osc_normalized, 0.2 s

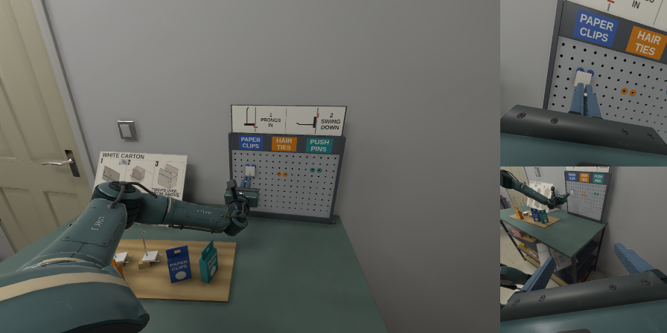R 387 -293 250, 44 85 -28, 89 -38 26, 110. L 628 507 213, 85 49 22, 50 -87 1, 3. Base. Head 39 21. Camera 101 59 529, 72 59 -36, 64 -77 0

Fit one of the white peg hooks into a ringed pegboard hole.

[0.000, 0.000, 0.000, 0.000, 0.000, 0.000, -1.00, 0.000, 0.000, 0.000, 0.000, 0.000, 0.000, 1.00, 0.000, 0.000, 0.000, 0.000, 0.000]
